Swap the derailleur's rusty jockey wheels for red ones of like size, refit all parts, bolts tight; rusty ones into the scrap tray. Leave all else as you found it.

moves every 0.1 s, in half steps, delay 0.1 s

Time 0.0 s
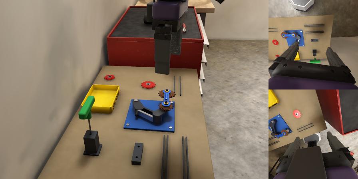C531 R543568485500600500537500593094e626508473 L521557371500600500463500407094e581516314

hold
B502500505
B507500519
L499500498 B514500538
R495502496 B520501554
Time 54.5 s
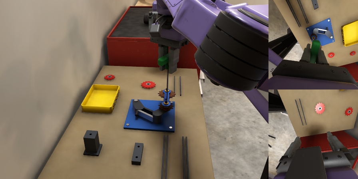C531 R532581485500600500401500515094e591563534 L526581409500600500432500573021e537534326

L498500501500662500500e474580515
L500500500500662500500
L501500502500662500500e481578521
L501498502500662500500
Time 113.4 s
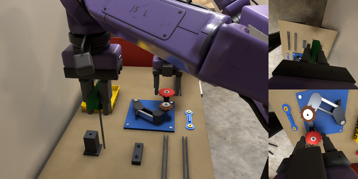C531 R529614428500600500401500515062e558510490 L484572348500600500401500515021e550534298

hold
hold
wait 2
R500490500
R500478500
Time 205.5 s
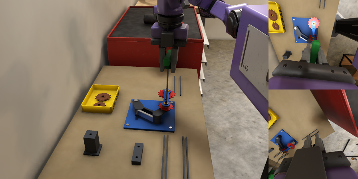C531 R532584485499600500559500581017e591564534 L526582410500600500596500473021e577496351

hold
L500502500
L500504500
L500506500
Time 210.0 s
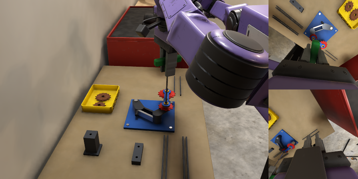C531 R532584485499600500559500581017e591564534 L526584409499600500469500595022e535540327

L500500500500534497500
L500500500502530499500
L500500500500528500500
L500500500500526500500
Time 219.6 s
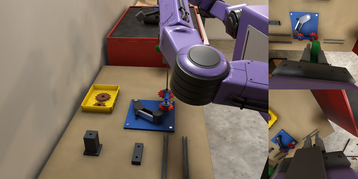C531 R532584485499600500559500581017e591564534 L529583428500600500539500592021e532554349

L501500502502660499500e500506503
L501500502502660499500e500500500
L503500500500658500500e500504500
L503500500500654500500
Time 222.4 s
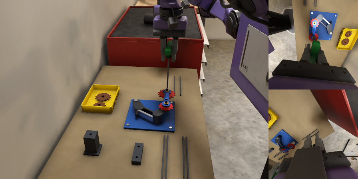C531 R532584485500600500559500581017e591564534 L529581428500600500401500514021e552512349

L502498499500338500500
L502498499500338500500e563464538
L500498500500338500500e554472532
L501498502500338500500e531484522
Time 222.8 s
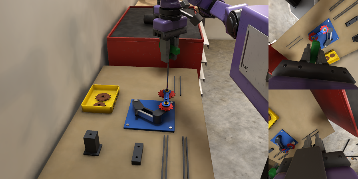C531 R532584485500600500559500581017e591564534 L529581428500600500424500435021e561505354

L500500500500338500500e514494512
L498500501500338500500e505498506
L498500501500338500500e500500503
L500500500500338500500e501500502
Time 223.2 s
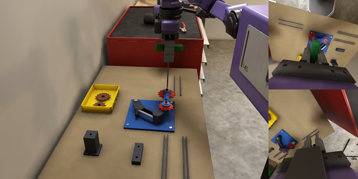C531 R532584485500600500559500581017e591564534 L529581428500600500499500400021e566503356

L501500502498338501500e520492513
L500500500498344501500
L500498500500384500500
L500498500501430502500
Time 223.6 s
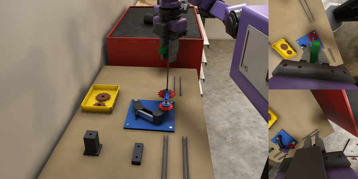C531 R532584485500600500559500581017e591564534 L529582429501600500574499433021e567503358

L500498500
hold
hold
hold
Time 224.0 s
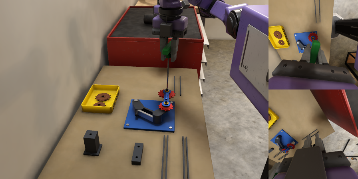C531 R532584485500600500559500581017e591564534 L529581429500600500591500458021e571501360

L500502500
L500506500
L500508500
L500508500
L500508500
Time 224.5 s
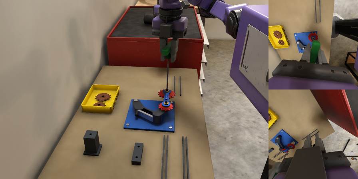C531 R532584485500600500559500581017e591564534 L529582429500600500591500458021e571501361

hold
hold
hold
hold
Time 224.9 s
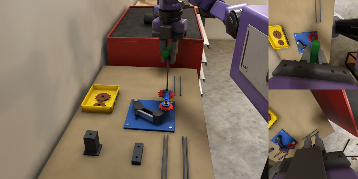C531 R532584485500600500559500581017e591564534 L529583429500600500591500458021e571502361

L503502500499546498500e458514474
L503500500500592500500e435526459
L502500499500632497500
L500500497500650497500
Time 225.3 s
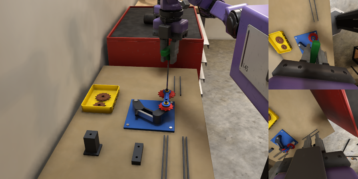C531 R532584485499600500559500581017e591564534 L529583429499600499578500437021e567503359

L500500497502656496500
L500500497500658497500
L500500497500658497500e438548466
L500500497499658498500
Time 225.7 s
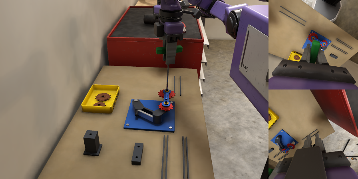C531 R532584485499600500559500581017e591564534 L529583428500600499507499400021e557508352

L499500498500658497500e436560470
L499500498502658499500
L499500498502658499500e439570478
L499500498502658499500
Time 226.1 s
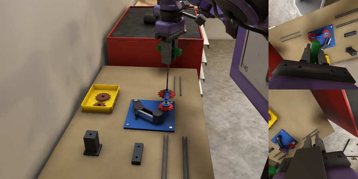C531 R532583485499600500559500581017e591564534 L529583428499600499431499427021e548516348

L498500501500658500500e448576487
L498500501500658500500
L498500501500658500500e458578497
L498500501502658499500
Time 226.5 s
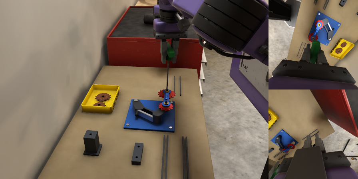C531 R532584485499600500559500581017e591564534 L529583428499600499400499502021e540527345

L498500501502658499500e466582501
L498500501502658499500
L500500503502660499500e473584507
L500502503502660499500
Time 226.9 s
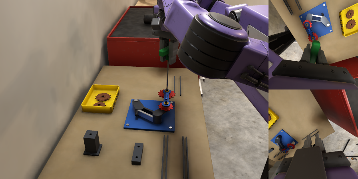C531 R532584485500600500559500581017e591564534 L529583428499600500434500575021e535538345

L501502502502660499500e481586514
L501502502502658499500
L501502502502658499500
L501502502502658499500e495546514
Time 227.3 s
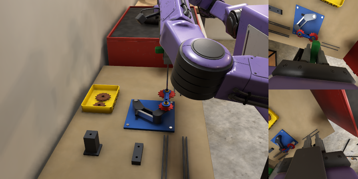C531 R532584485499600500559500581017e591564534 L529583428500600500512500599021e532550347

L501502502502658499500e498526507
L502500503502658499500e500512503
L504500502502660499500e500510503
L504500502502660499500e500502500
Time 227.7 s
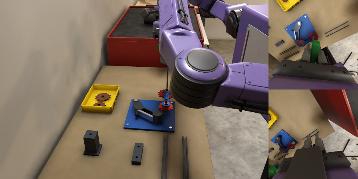C531 R532584485500600500559500581017e591564534 L529583428500600500587500550021e531556349

L503500500502660499500e500504503
L503500500502654499500e500508503
L503500500500632500500
L503500500500602500500
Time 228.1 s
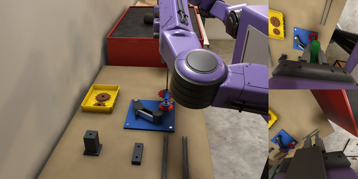C531 R532584485500600500559500581017e591564534 L529583429500600500598500480021e531556349

L503494500500566500500
L500488500502526499500
L500486500502466499500
L500490500502410499500
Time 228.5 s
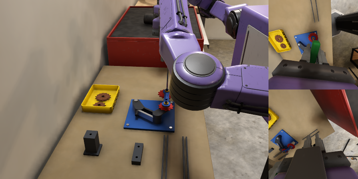C531 R532584485500600500559500581017e591564534 L529582429500600500585500448021e532558351

L500496500500368500500e506438481
L498498501500350500500
L497498500500342500500e513428480
L496498498500340500500
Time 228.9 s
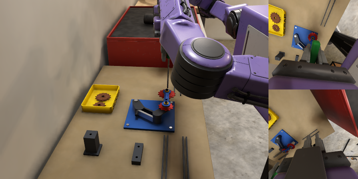C531 R532584485500600500559500581017e591564534 L529582429501600500600499509021e532550348

L499498498500338500500e520426483
L499498498500338500500
L499498498501338502500e527426490
L499500498501338502500
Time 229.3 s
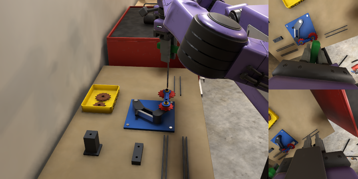C531 R532584485500600500559500581017e591564534 L529582429501600500559499581021e535538346

L499500498501336502500
L500500497500336500500e543426501
L500498497500336500500
L500498497500338500500
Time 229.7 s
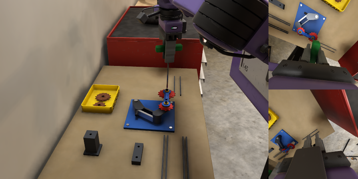C531 R532584485500600500559500581017e591564534 L529582428500600501477499597021e541526345

L500498497500338500500e554432515
L500498497500338500500
L502498499500338500500
L499498498500338500500e563444528
